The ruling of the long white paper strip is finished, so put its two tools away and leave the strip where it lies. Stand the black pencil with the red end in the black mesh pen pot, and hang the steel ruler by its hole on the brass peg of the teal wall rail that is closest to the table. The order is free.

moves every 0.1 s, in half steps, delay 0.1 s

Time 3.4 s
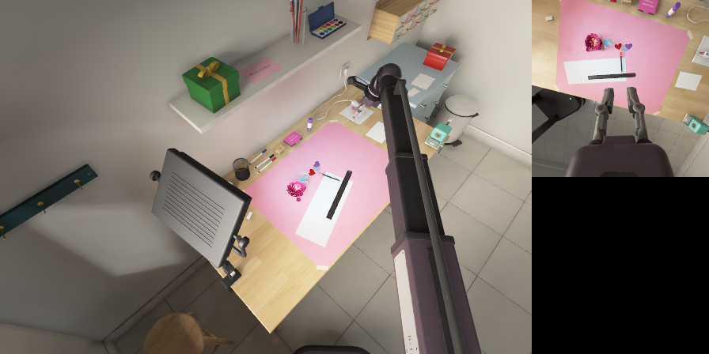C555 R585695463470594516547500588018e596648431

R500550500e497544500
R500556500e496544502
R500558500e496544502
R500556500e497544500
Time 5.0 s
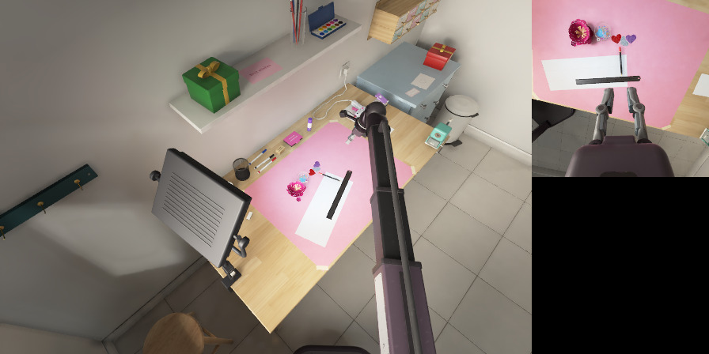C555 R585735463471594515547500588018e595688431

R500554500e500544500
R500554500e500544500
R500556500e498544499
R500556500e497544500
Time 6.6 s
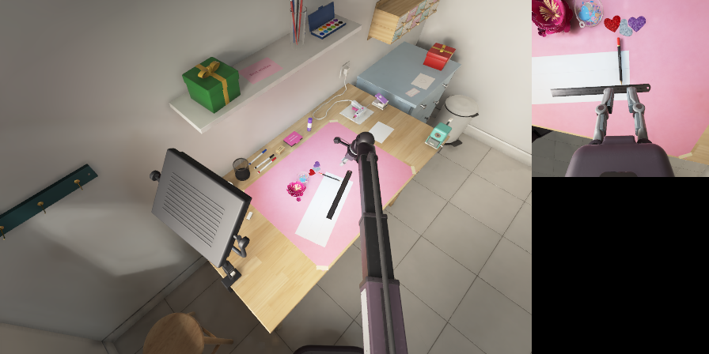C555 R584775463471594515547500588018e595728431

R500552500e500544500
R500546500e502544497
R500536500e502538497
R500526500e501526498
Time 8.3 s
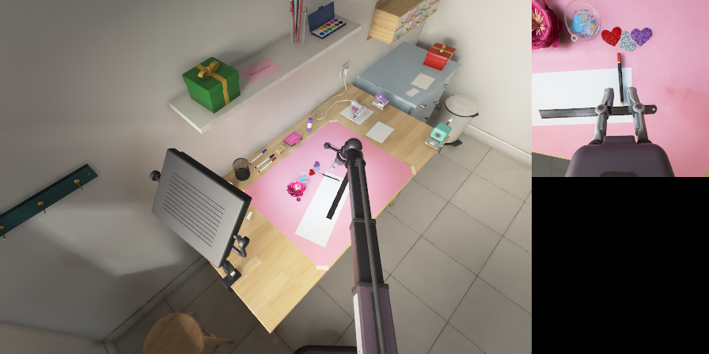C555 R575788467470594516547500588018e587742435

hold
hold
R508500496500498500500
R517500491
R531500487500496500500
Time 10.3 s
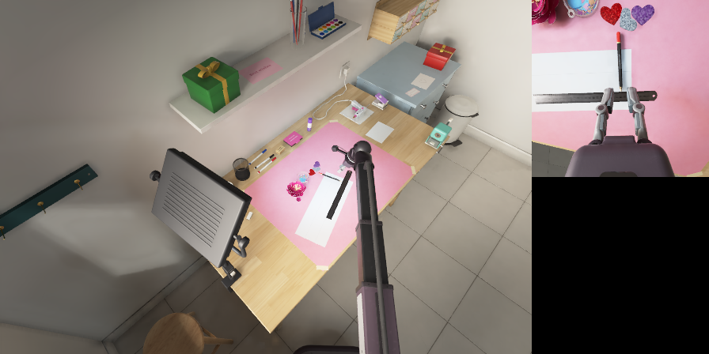C555 R584788463470594515545500589018e595742431

hold
R500504500
R500516500e498516499
R500532500e498532499
R500548500e497542500
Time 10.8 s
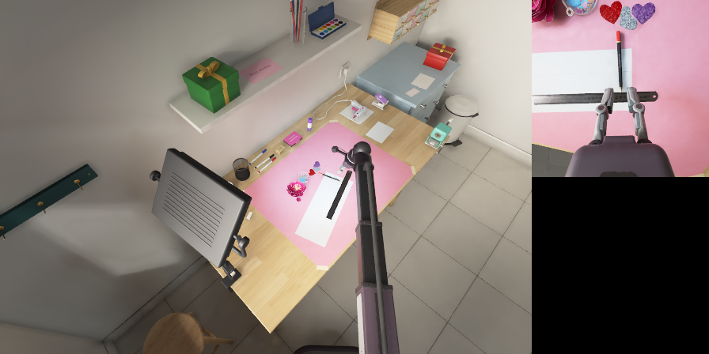C555 R584790463470594515545500589018e595743431

R500558500e494546501
R500556500e496546502
R500556500e497544500
R500554500e498544499
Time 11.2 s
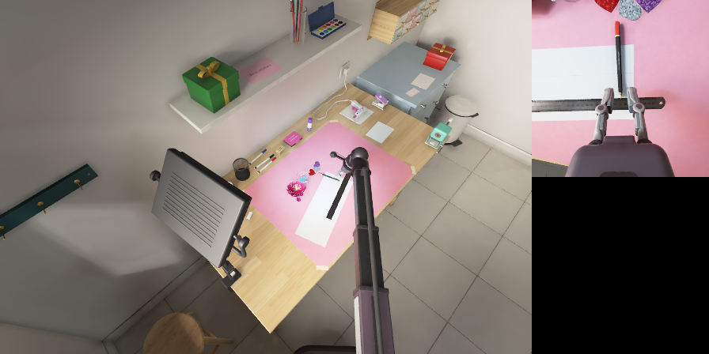C555 R584800463471594515545500589018e595753431

R500548500e501544498
R500534500e502538497
R500516500e502518497
hold
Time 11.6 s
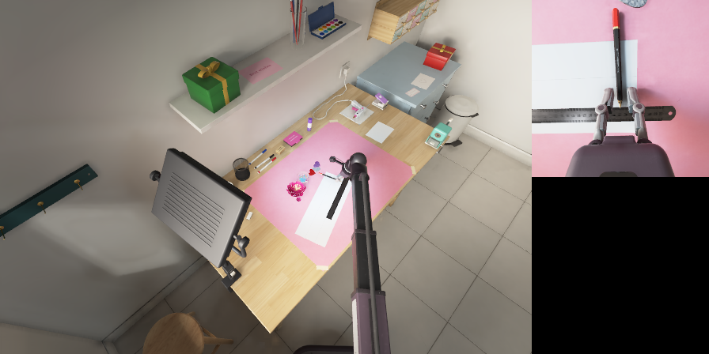C555 R584808463470594515545500589018e595762431

hold
hold
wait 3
R500502500
R500506500
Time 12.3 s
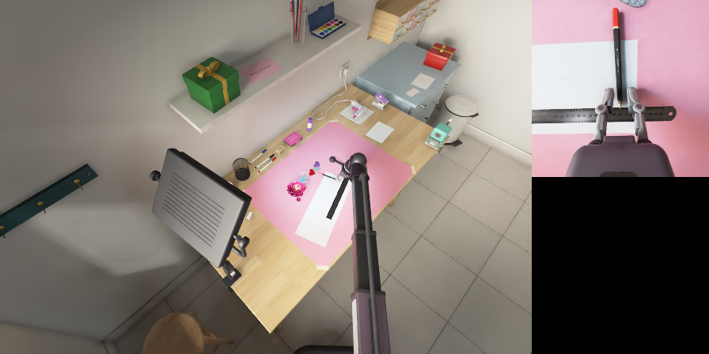C555 R584808463470594515545500589018e595762431

R500508500
R500508500
R500508500
R500500500e500500500
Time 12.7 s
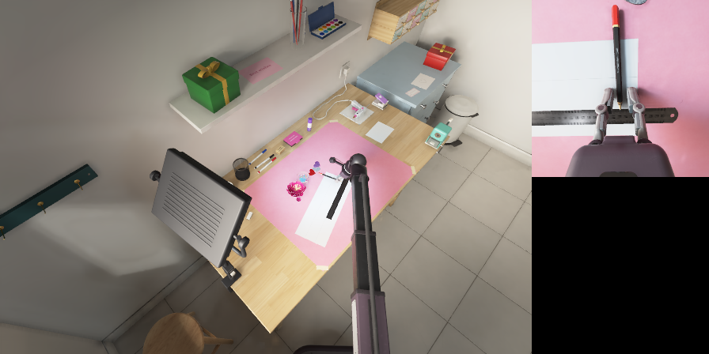C555 R584810463470594516545500589019e595764431

hold
hold
hold
hold
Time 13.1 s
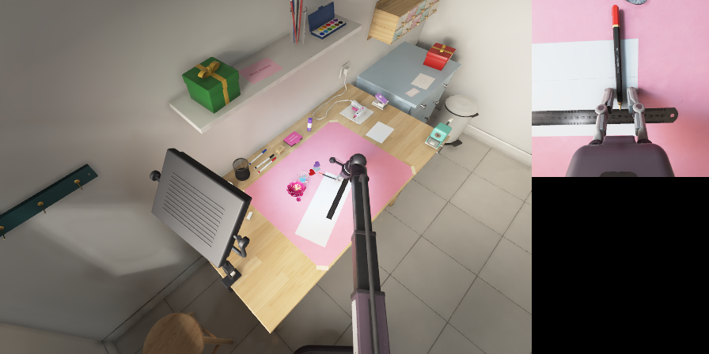C555 R584809463470594515545500589019e595764431

hold
R500498500500500503491
R500498500500500503491
R500500500500500500482
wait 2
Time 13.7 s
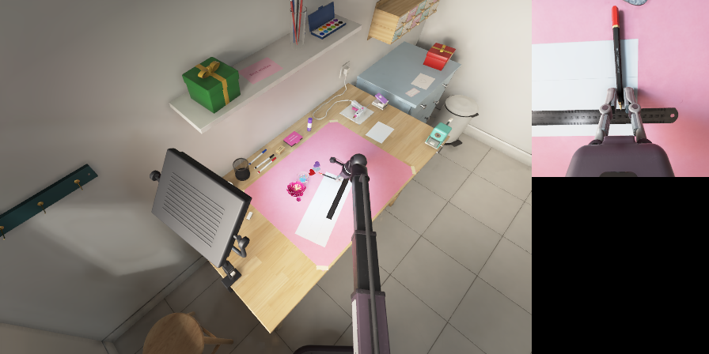C555 R584809463469594516545500589008e596764431

hold
hold
hold
R500496500
R500486500e500486500
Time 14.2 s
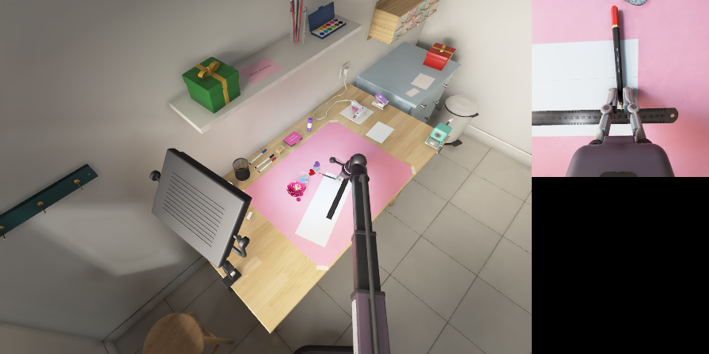C555 R584809463469594515545500589007e595764431

R500470500e500470500
R500454500e503460500
R500444500e504454498
R500442500e504454498
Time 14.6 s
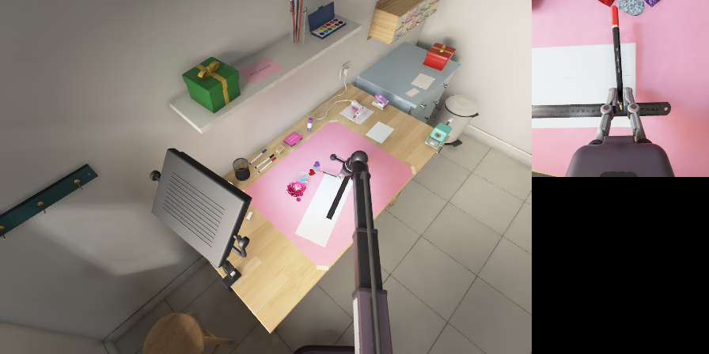C555 R584803463469594516545500589007e596758431

R500444500e504456498
R500442500e503456500
R500444500e503456500
R500444500e501456498
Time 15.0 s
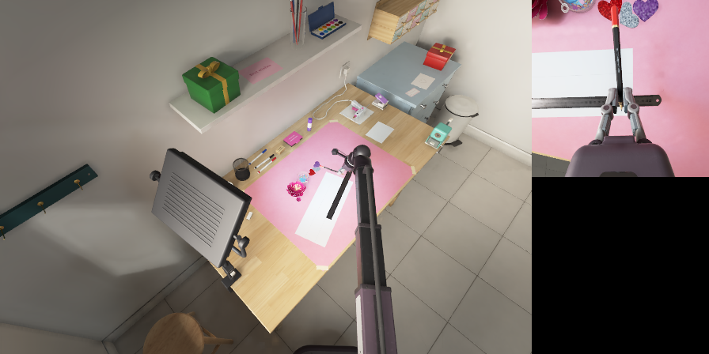C555 R584792463468593516545500589007e596748431

R500444500e500456500
R500452500e499456502
R500466500e496464502
hold
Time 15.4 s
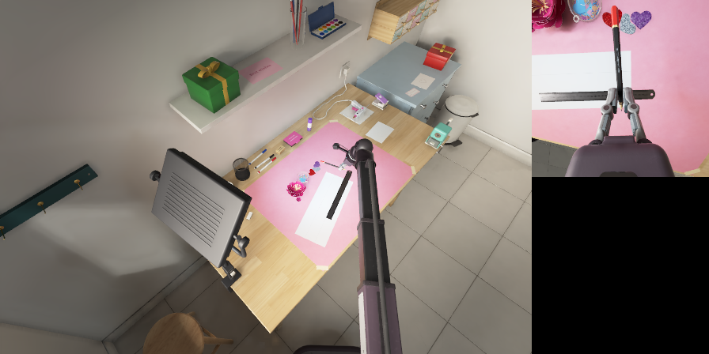C555 R584783463469594516545500589007e596738431

hold
hold
hold
R494498501499504502500
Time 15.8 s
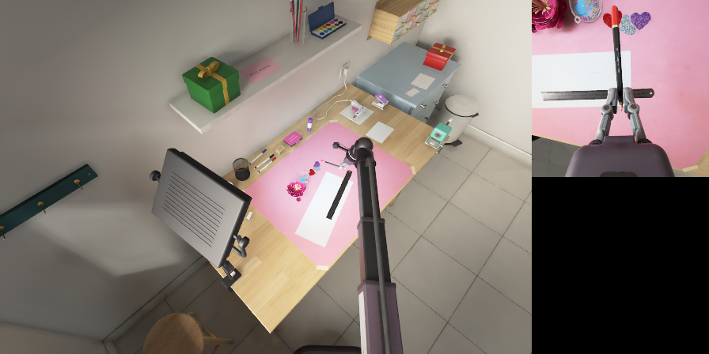C555 R584782463469594515545500589007e596736431

R488498503496508505500
R476496504495516509500
R468494505493522512500
R461494504489528514500
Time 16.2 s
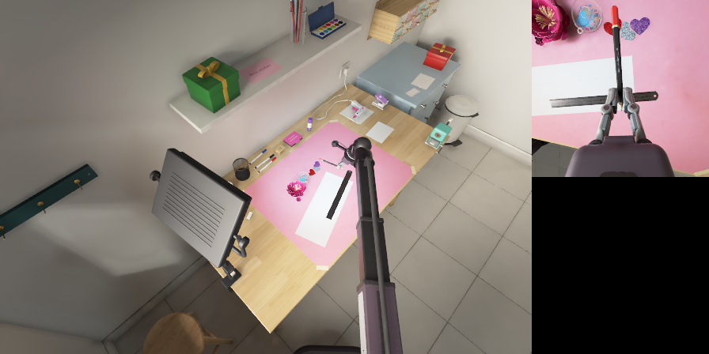C555 R580781463466593516553505585007e594736431

R457492506488530516500
R455492508488530516500
R455490508486530517500
R457490506486532517500
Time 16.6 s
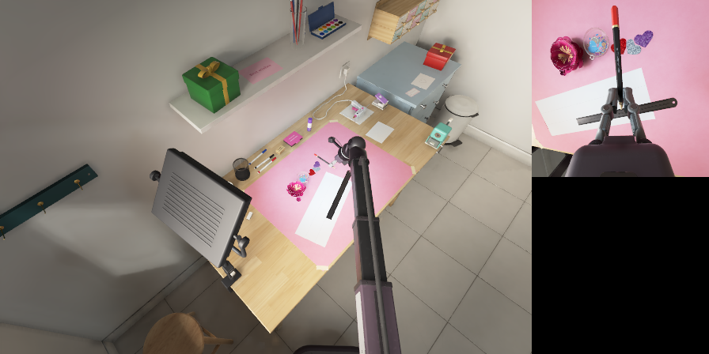C555 R571780465459590516568519570007e589736433

R455490505483530517500
R455490505483530517500
R457490506483530517500
R457490506482528516500
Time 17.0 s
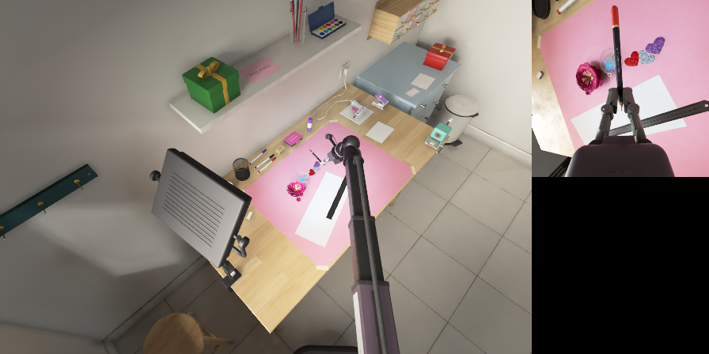C555 R562778466451586516579536550007e584736434

R455490505482528516500
R456490503482528516500
R458488505481528518500
R458488505479528517500
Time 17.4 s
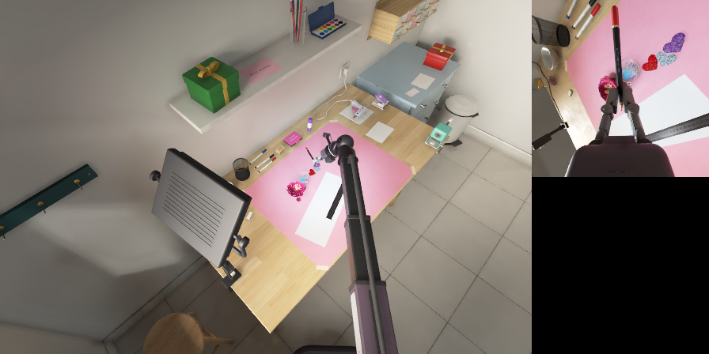C555 R552776467444582515582551527007e578736435

R458490505479526517500
R456488503479526517500
R458488505478526515500
R459488503476524517500
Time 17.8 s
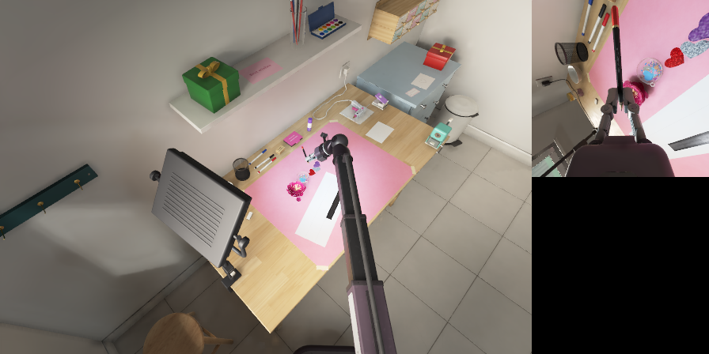C555 R543774468438577514578563501007e573736436

R459486503476524517500
R459486503475524516500
R459488503475524516500
R459488503475524516500
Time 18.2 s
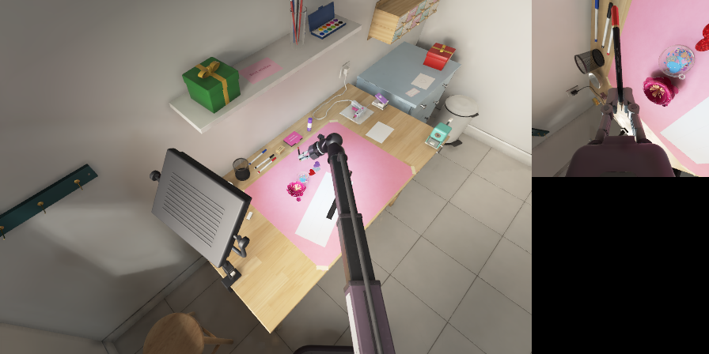C555 R534771469431572513568569476007e568736438

R459486503475522516500
R456486503473522514500
R452486502472522516500
R446484503472520516500
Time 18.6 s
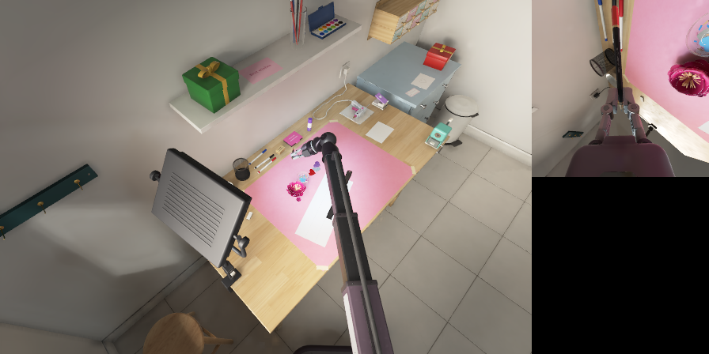C555 R525768470426566511554569451007e562736439

R441484504470518515500
R439486505470518515500
R438486504470518515500
R436484503469516513500
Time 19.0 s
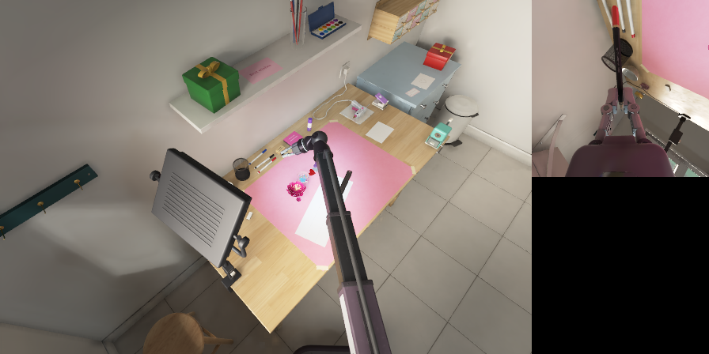C555 R512765471420560508538561431007e554736442

R438484504469516513500
R438482504469516513500
R439484502467514512500
R441484504467514512500
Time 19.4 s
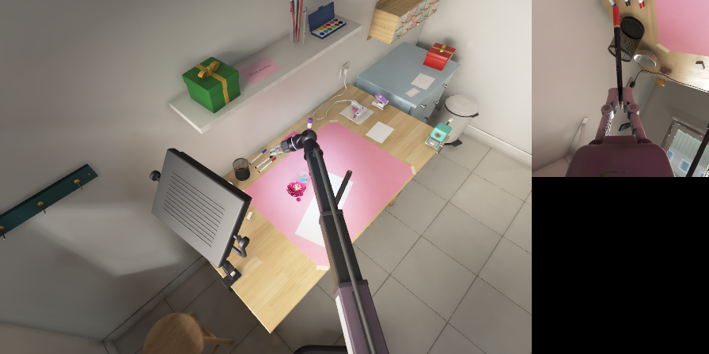C555 R499762471415553505524545414006e544736444

R441484504467514512500
R442484502467514512500
R443484503466512511500
R442484502466510511500
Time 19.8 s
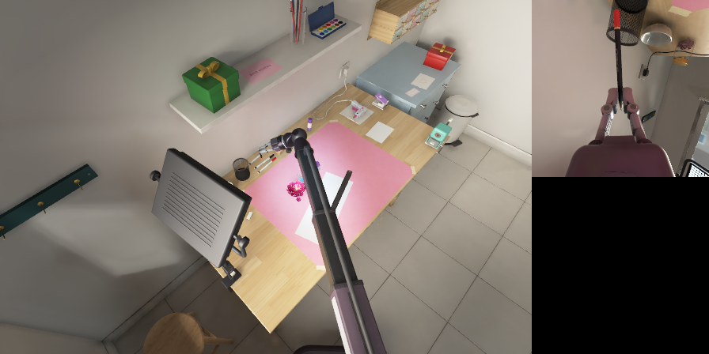C555 R486759472411546501511524404006e534736447

R441484504468510511500
R438486504475506508500
R432490505481502505500
R432494505488498503500
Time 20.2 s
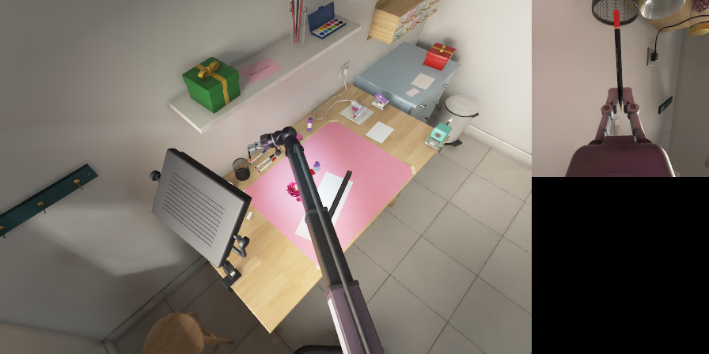C555 R473756473409540497505503400006e524736450

R441498504496496502500
R455498502
R472500503500498500500
R489500501
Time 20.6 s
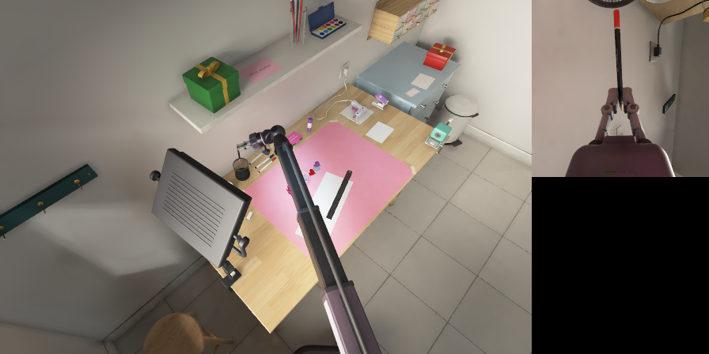C555 R461755474408539494507500400006e512736453

hold
hold
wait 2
R500508500e500510500
R500524500e499526502
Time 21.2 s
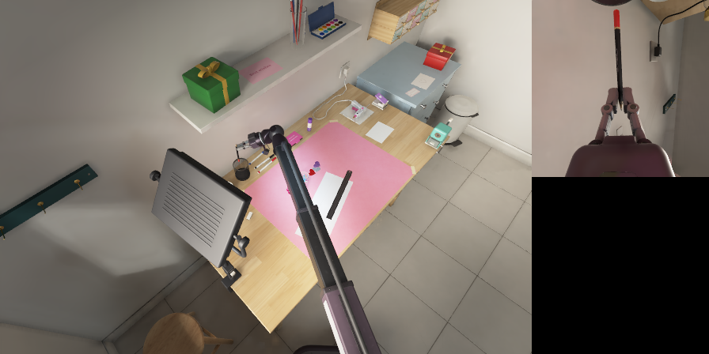C555 R460755474408540493507500400006e511736454

R500542500e499538502
R500552500e497546500
R500558500e497546500
R500554500e497544500
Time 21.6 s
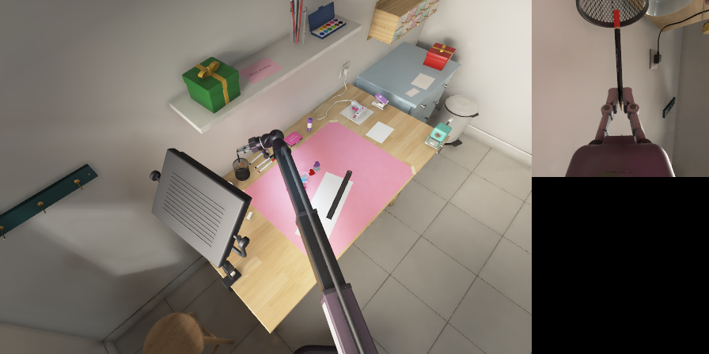C555 R460764474409540493507500400006e511743453

R500552500e499544502
R500544500e500544500
R500530500e502536501
hold
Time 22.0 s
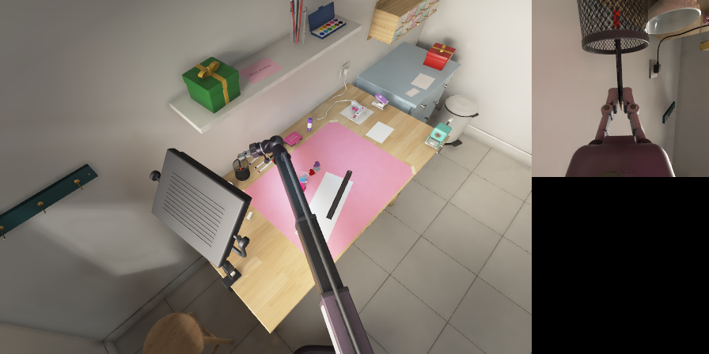C555 R460774474409540493507500400006e510753453

hold
hold
hold
hold
R497504500501500498500
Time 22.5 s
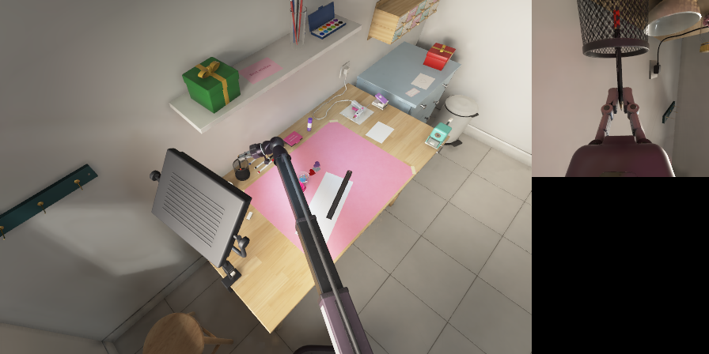C555 R460775474408540493507500400006e511755454

R494508501501500496500
R490514500500500490500
R488522498501500486500
R486526499501500483500
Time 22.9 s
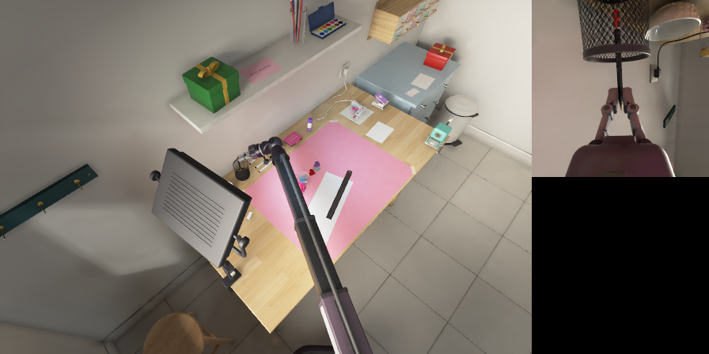C555 R459777474410544493507500400006e509755454

R487526500501500483500
R489524501501500483500
R490522500503500484500
R493516499502500488500
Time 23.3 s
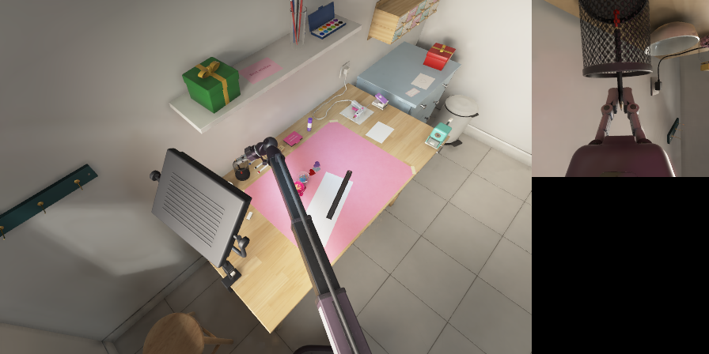C555 R456782474417555494507500400006e504755453

R496510499501500493500
R497506500
R498502499500500497512
R500500500500500500500
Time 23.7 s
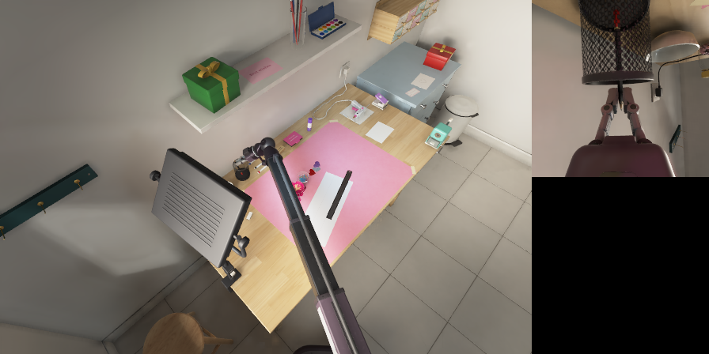C555 R455784474419559494507500400006e501756453

hold
hold
hold
hold
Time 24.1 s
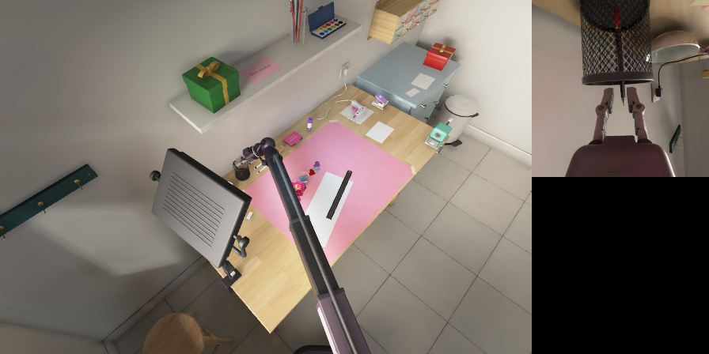C555 R455784474419559494507500400018e501756453

hold
R509496502499500502500
R520492501499500504500
R540488501501500508500
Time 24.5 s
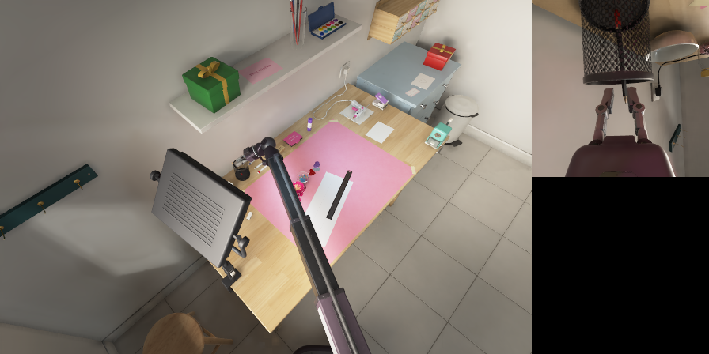C555 R457784474419558494507499400018e502756453

R556486501504500508500
R576490502508502506500
R587498500513504503500
R597508498518506497500
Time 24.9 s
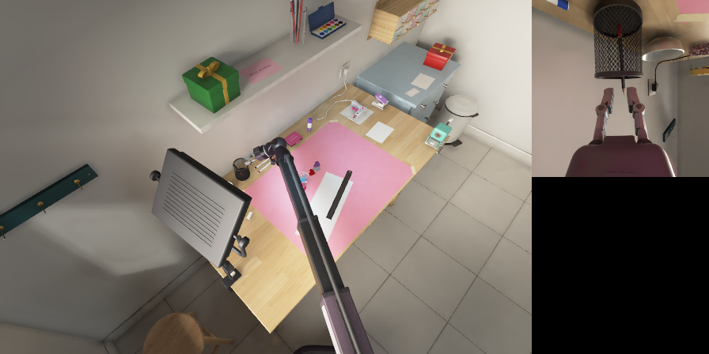C555 R470782474416554497506504400018e513755452

R599514498522506489500
R602516497522506485500
R603518496524506483500
R603518496524508483500
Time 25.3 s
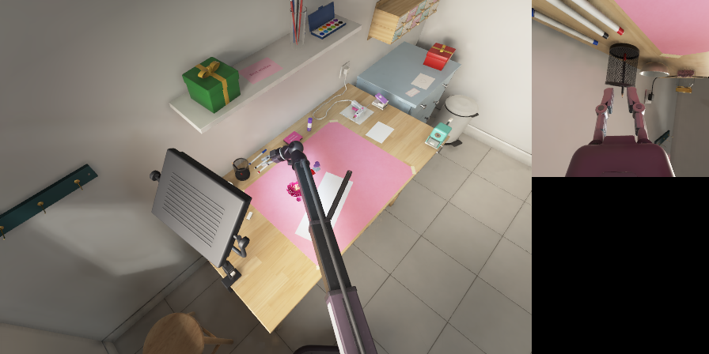C555 R491785474421560509503519402018e531755446

R602516494521506483500
R603516496521506483500
R603514496521506483500
R603512493519506482500
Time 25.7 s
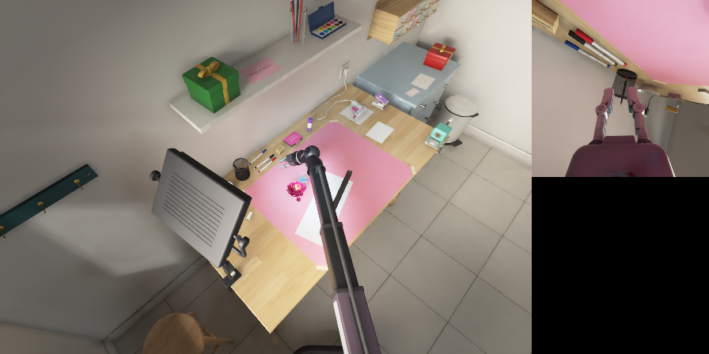C555 R511788473428566522502533406018e548755438

R603512493519504479500
R603512493519504479500
R603510493518504481500
R603508493516504480500
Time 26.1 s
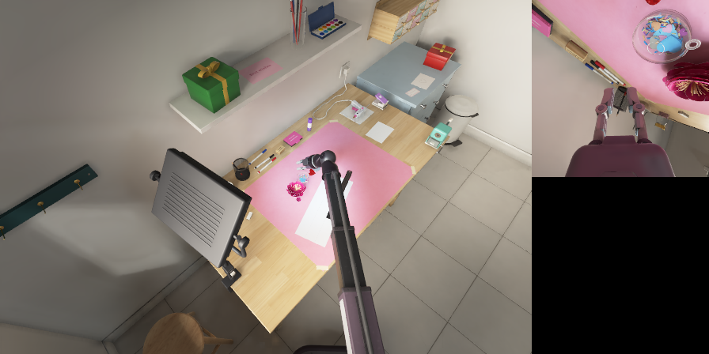C555 R533790471438571534504546411018e563756430

R605506494516506480496
R603504496517506478500
R603502496519506479495
R604502498519506479500
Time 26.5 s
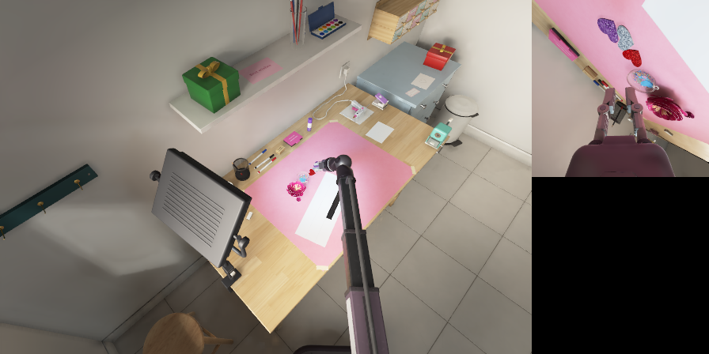C555 R558792469452574547510557419013e578755423

R604500498519508477500
R604498498519508477500
R601496496517508478500
R593494495516506480500
